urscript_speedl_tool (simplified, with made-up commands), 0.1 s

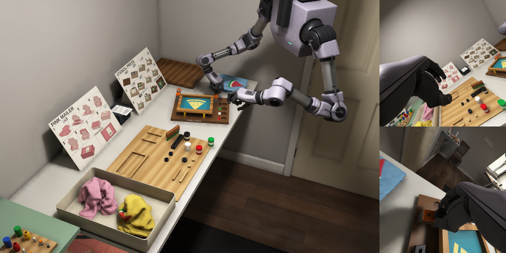R 187 1348 2258, 0 100 -1, 87 0 -49, 24, tips 15 25 124, 22 64 125, 5 65 125, -11 40 66, -27 38 59. L 225 1039 1612, -47 84 25, 74 54 -40, 40, tips 15 -19 124, 23 -74 126, 5 -74 125, -11 -40 66, -27 -38 59. Base. Camera 1450, 1 59 81, 100 -1 0

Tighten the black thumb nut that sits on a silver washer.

right: speedl(in_tool([0.000, 0.000, 0.000, 0.00, 0.00, 0.00]), a=5)
right: rq_move(235)
right: set_thumb([0.001, 0.044, -0.022])
right: set_index([-0.001, -0.018, -0.011])
right: set_middle([0.000, -0.018, -0.020])
right: set_ring([0.000, 0.000, 0.000])
right: set_little([0.000, 0.000, 0.000])
left: speedl(in_tool([0.000, 0.000, 0.000, 0.00, 0.00, 0.00]), a=5)
left: rq_move(149)
left: set_thumb([0.000, 0.000, 0.000])
left: set_index([0.000, 0.000, 0.000])
left: set_middle([0.000, 0.000, 0.000])
left: set_ring([0.000, 0.000, 0.000])
left: set_little([0.000, 0.000, 0.000])
set_base([0.000, 0.000, 0.00])
